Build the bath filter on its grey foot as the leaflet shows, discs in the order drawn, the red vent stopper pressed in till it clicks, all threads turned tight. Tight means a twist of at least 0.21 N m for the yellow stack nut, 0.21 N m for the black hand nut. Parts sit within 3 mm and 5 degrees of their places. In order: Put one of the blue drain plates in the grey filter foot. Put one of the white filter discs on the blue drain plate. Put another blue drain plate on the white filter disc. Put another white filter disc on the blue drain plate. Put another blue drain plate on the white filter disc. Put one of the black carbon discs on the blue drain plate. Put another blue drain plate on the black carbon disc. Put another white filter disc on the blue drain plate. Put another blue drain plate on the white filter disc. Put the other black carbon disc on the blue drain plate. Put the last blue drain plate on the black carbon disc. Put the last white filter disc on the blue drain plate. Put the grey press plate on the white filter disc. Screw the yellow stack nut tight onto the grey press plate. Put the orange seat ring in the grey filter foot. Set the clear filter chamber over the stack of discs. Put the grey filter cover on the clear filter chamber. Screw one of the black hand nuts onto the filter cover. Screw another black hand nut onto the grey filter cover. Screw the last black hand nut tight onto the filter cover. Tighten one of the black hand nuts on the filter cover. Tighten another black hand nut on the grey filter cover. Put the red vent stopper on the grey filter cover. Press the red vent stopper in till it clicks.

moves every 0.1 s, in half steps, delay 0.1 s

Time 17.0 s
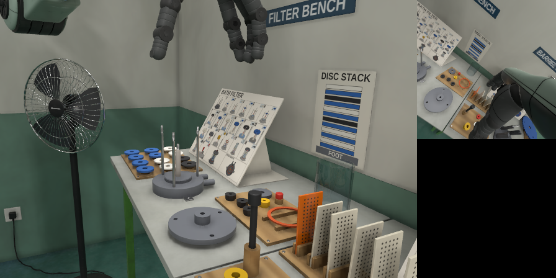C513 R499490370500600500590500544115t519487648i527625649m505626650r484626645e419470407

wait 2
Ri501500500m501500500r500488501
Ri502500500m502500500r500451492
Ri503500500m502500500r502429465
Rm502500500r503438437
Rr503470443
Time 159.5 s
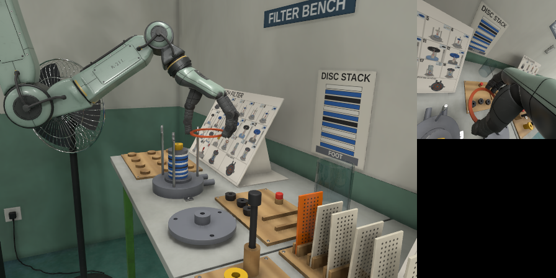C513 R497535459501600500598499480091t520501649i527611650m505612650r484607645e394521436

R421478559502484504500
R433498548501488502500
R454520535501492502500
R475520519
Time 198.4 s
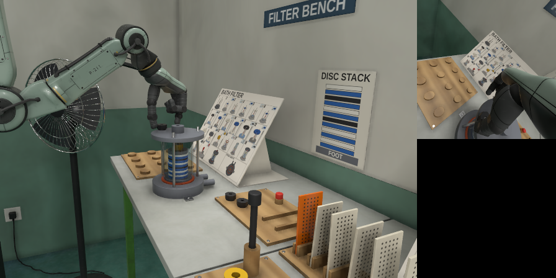C513 R470538490500600500571500571049t521506648i519596649m508553589r486549580e385522433

R549500497t501511500
R537500469t498507500
R517500452t495503500
R489500453t495498500
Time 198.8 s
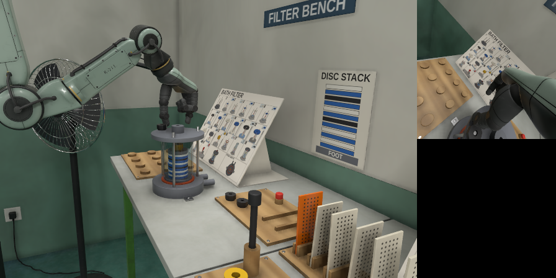C513 R479537488500600501571499570032t527523648i519596649m508553589r486549580e390521434

R468502466t495493501
R457502486t496486501
R452504500t501482502
R455506502t506478502
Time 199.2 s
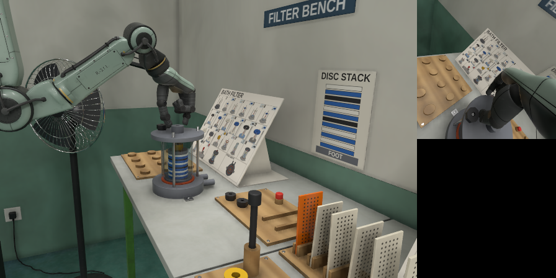C513 R474537483501600501571499571024t512531646i519596649m508553589r486549580e384522432

R459506496t512477503
R470508495t513479503
Rt508492501
R500500500t500505500
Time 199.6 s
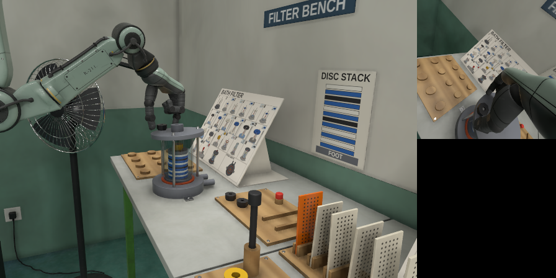C513 R468537483501600500571499571048t520507649i519596649m508553589r486549580e379522430

Rt499510500
hold
hold
hold
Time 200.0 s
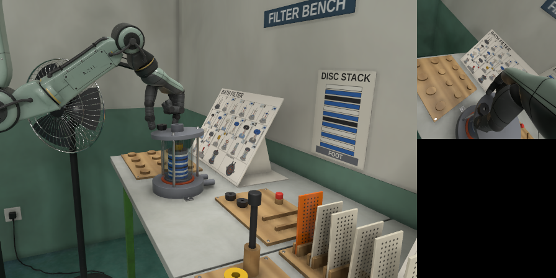C513 R468538482500600500571499571040t520515649i519596649m508553589r486549580e379522430

R497500499
hold
hold
R500500500
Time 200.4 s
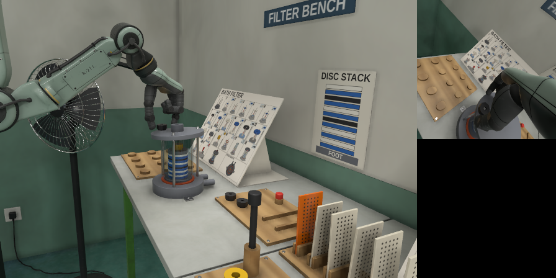C513 R468538482500600500571499571039t520516649i519596649m508553589r486549580e379522430

hold
R507488497t500502500i500497501
R517466489t500506500i500493501
R539462473t500509499i500490500
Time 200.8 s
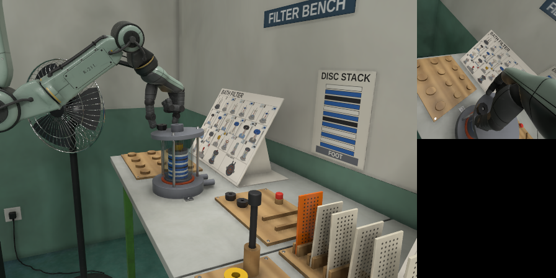C513 R469534481501600501571499571036t520518649i519593650m508553589r486549580e382522431

R567480452500498500500t500510500i500495500
R585498440t500504500i500495500
R589508439500498500500t500503500
R587516439i500496499
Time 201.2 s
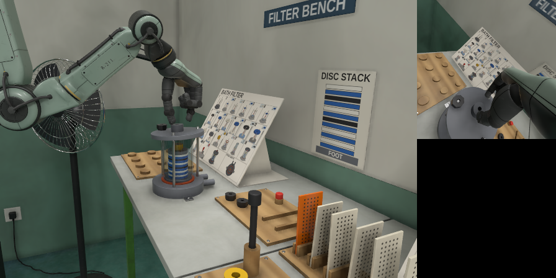C513 R486533469500600501570499572024t520526649i519586650m508553589r486549580e396520433

R585522440t500507499i501492499m500500498r500500498
R582532442497498499500t500501500i500499500m500500501r501500500
R577544446i500501500r500500501
R569558452499498498500
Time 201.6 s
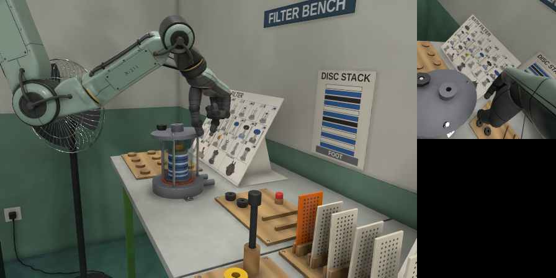C513 R504540456500600500569500573020t520529649i520583650m508553589r487549579e409517430

R560574457i500502500
R545588468
R530596479
R519592488
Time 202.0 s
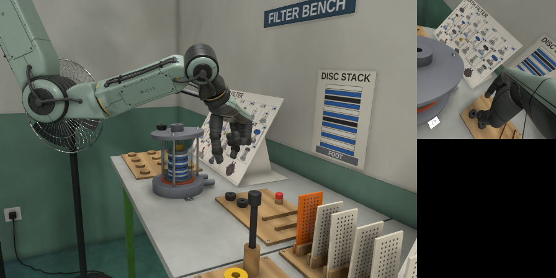C513 R515558448499600501568500573022t520528649i520585650m508553590r486549580e414516428

R508578494
R502554499
R498524501
hold
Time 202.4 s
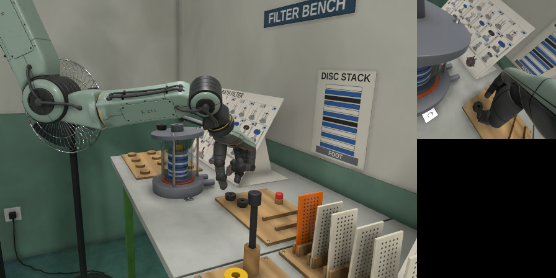C513 R516570447500600501568500573022t520528649i520585650m508553590r486549580e414516428

hold
R499502503
R501504502
R501518502
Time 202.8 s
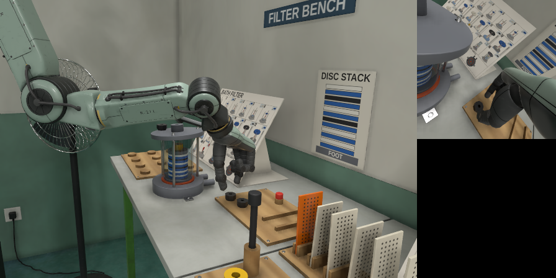C513 R516570447500600500568499573022t520528649i520585650m508553590r486549580e413516428

R500534504
R500538504
R500532500t500502500i500499500
R500520500t500506500i500496500
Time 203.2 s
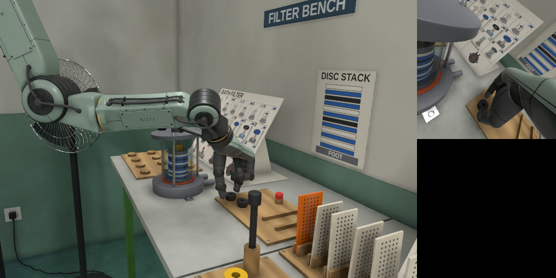C513 R516578448500600500568500573021t520528649i520585650m508553590r486549580e414516428

R500508500t500509500i501492500
Rt500505500i501490500
R500502500t500504500i500496500
R500500500t500502499m500500499r500500499
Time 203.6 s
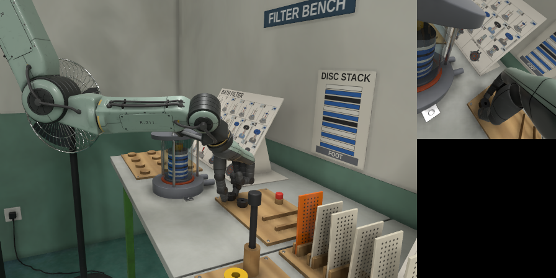C513 R516579448501600500568499573013t520533649i521578650m508553590r486549580e414516428

R499496498t501509498i501494498m500500497r500500497
R500470500t501514496i502487496m500499496r500500496
R498440501t501515496i502486496m500500496
R495418504t501516496i502486496m500500496r500500497
